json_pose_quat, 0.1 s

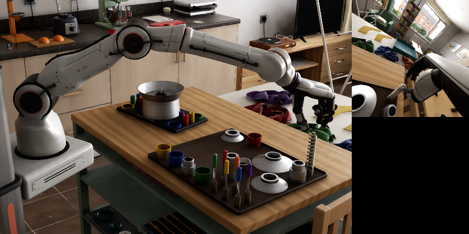R 596 -700 1067, 18 -12 -98, 79 -57 21, 39, tips 21 37 177, 34 97 178, 9 97 178, -14 57 94, -31 55 85. Base. Camera -938 -1165 1703, 78 51 -37, 55 -84 0
{"arm": {"position": [0.596, -0.700, 1.067], "rotation": [0.094, 0.885, 0.454, 0.052], "gripper": 0.039, "thumb": [0.021, 0.037, 0.177], "index": [0.034, 0.097, 0.178], "middle": [0.009, 0.097, 0.178], "ring": [-0.014, 0.057, 0.094], "little": [-0.031, 0.055, 0.085]}, "base": [0.000, 0.000, 0.000]}

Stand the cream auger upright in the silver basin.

{"arm": {"position": [0.597, -0.698, 1.067], "thumb": [0.022, 0.036, 0.177], "middle": [0.009, 0.096, 0.178], "little": [-0.030, 0.055, 0.085]}}
